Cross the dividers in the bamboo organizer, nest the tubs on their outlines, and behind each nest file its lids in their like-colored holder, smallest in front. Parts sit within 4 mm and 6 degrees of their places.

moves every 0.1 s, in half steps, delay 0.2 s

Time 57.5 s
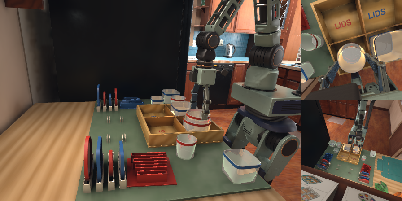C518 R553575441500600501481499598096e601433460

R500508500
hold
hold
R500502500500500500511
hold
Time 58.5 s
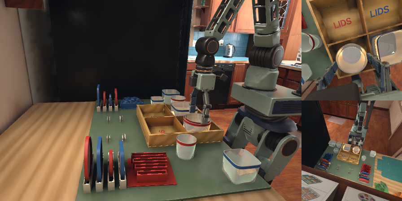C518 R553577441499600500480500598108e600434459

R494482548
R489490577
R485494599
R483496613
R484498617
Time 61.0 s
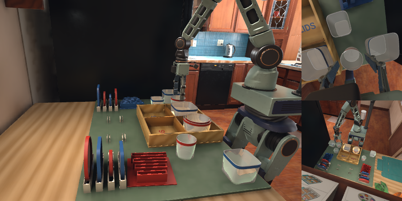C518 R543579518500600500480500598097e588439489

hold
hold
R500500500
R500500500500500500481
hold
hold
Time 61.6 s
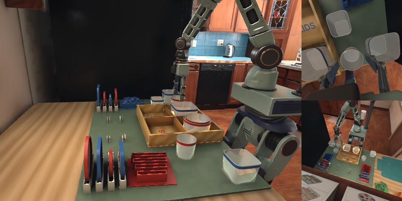C518 R543579518500600500480500598097e588439489

hold
hold
hold
R500488500500500500495
R500466500
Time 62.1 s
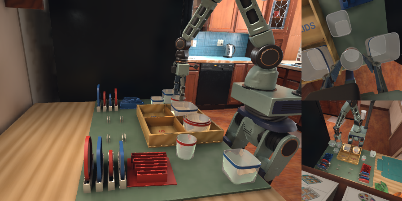C518 R543579518500600500480500598081e588439489

R502438488
R504416470
R510412445
R514428415
R515450391
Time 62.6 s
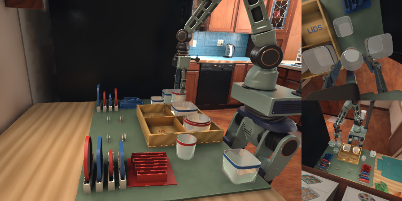C518 R543564513499600500481499598081e602431483

R518472379
R519486373
R518496371
R518500371
R518502369498498500500
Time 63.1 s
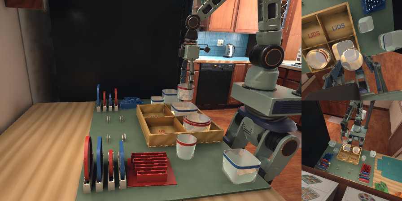C518 R548554482499600501481499598081e617428476

R520506371
R516510379498500500500
R514512399
R509516431
R505516460
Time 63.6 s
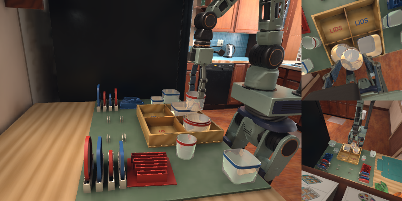C518 R552555448499600502480498598081e615428470

hold
R501502496
hold
hold
R498516500
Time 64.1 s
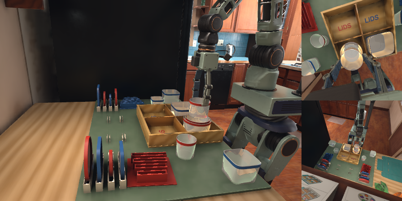C518 R553558441499600500480500598081e613429469

R498534500
R498550500
R498556500
R500552500
R500544500
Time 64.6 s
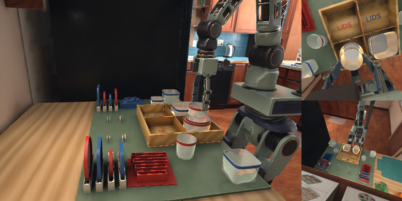C518 R553566441500600500480499598081e605431465

R500530500
R500518500
R502508500
hold
R500500500
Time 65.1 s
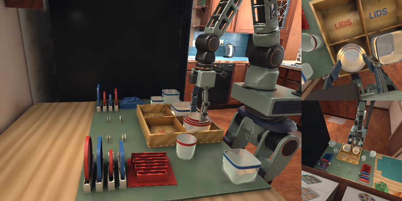C518 R553575441499600500480500598081e600433463

hold
R500500500500500500511
hold
hold
hold
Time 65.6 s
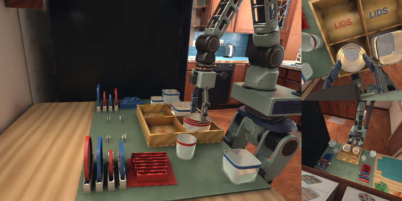C518 R553575441499600500480500598091e600433463

R498498500
R497488495
R494476487
R482478457
R468486427
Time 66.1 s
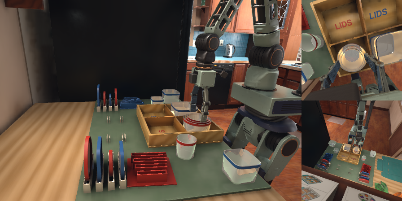C518 R552572438499600500480500598092e601433463

R455494399
R449496384
R447500382
R450504392
R463512418
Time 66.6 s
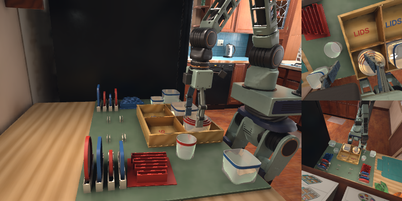C518 R541570413500600501480499598092e592440451

R477516448
R489510476
hold
hold
hold
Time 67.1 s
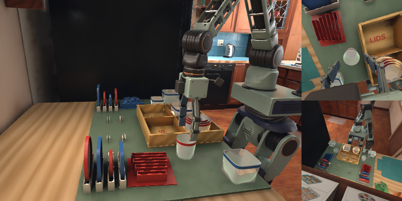C518 R535573400500600501480499598092e586446443

hold
R500512500500500500489
R500524498
R498528498
R500522500
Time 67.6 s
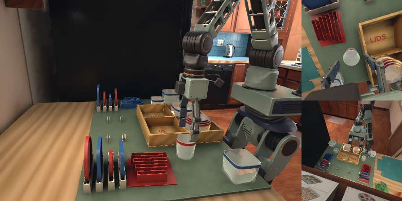C518 R535576400500600500480500598081e586447443

R500512500
R500504500
hold
hold
R500500500498500500480
hold
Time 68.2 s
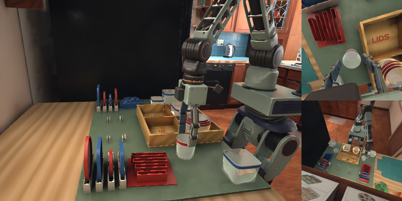C518 R535579400499600500480500598081e584448442

hold
hold
hold
hold
R500490500502500500495
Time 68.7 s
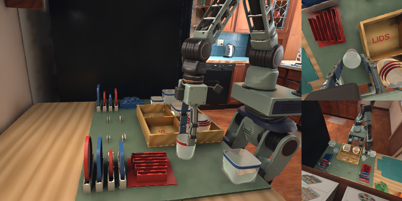C518 R535579400499600499480500598066e584448442

R500470502
R505446509
R511426524
R520424547
R530434573500500500500
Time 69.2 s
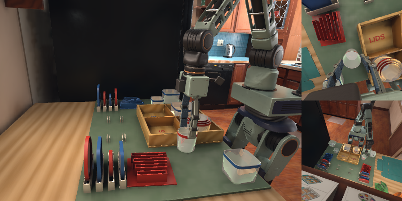C518 R536568402499600500480500598066e590443446

R540454592
R547470603
R548486605
R545496601
R537500584
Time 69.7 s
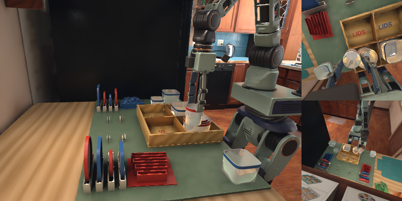C518 R548556429498600499480500598066e607431463

R526500560
R516500534
R506500513
hold
hold
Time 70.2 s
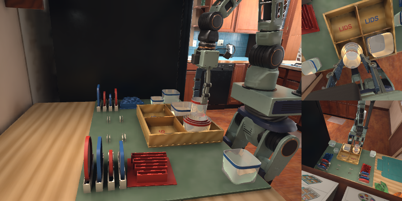C518 R553556441499600500480500598066e615428469

R498518500
R498536500
R498552500
R500556500
R502552500500500500500
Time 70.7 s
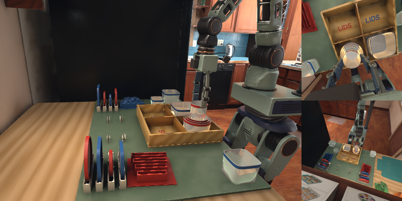C518 R553563441499600500480500598066e609430467

R500542500
R500530500
R500520502
hold
R500502500
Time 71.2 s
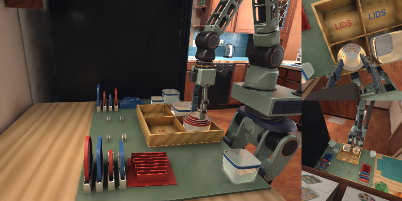C518 R553574441499600500480500598066e601433463

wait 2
R500500500500500500540
R500500500500500500540
R500500500500500500540
R500500500500500500540
R500500500500500500540
R500500500500500500539
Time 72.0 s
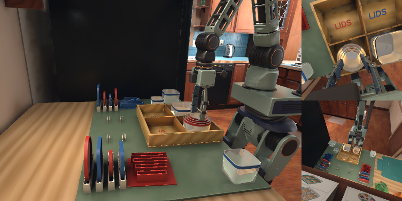C518 R553574441499600500480500598069e601433463

hold
hold
hold
hold
R500498500
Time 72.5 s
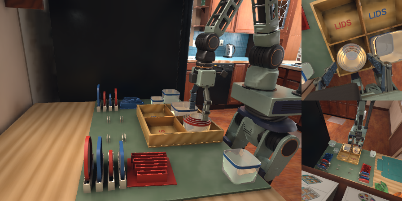C518 R553574441499600500480500598113e601433463

R499488504500502500500
R496478512500506500500
R493478537500516500500
R489486567500528500500
R483492595500540500500
R481496612500548500500
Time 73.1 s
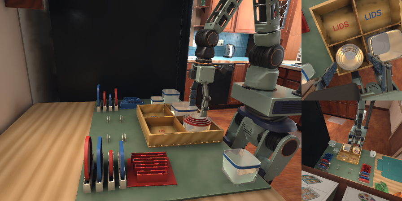C518 R552570447499600500489500599113e605431467

R480498620500552500500
R478498620500552500500
R477500622500552500500
R479500624502552500500
R479500622502552500500
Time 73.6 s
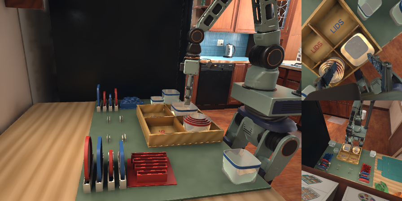C518 R546569482499600499540501592113e603431475

R477500622502554500500
R477502622502552498500
R477502622502552500500
R477502622502552500500
R477504622502552500500
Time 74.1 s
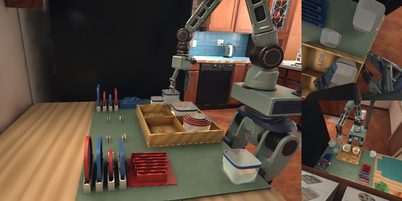C518 R541569512500600499576501565113e593435483

R478510616502550500500e447536535
R482516604502544500500e449538535
R488522575502532502500e459532531
R492524543502518502500e475524521
R496516518502508500500
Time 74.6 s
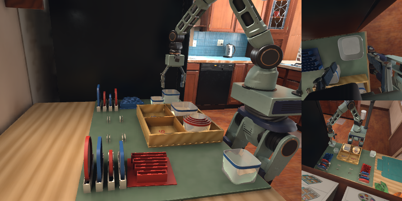C518 R536572543500600500597500525113e579445494

hold
hold
hold
R502512502
R501522504
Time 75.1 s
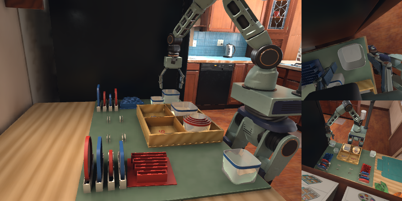C518 R535574546500600500598500519113e578447495

R502526502
R502524500
R502514500
hold
R500500500
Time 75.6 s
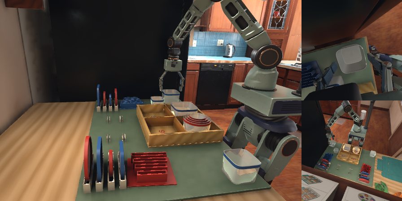C518 R535580547500600500598500520113e575449497

hold
R500500500500500500481
hold
R500500500
hold
hold
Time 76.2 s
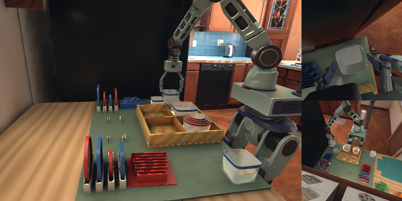C518 R535580547500600500598500520101e575449497

hold
R500498500500500500493
R500480500500498500504
R501456496500496500500
R503436478500486500500
R506428458500474500500
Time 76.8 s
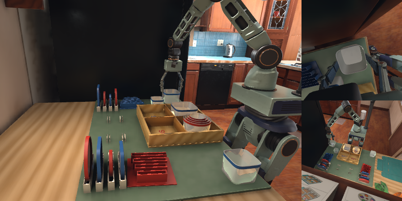C518 R535577547499600500598500521099e578447495

R511438437500458500500
R513454419500446498500
R514472411500440498500
R512482411500440498500
R514490411498440498500
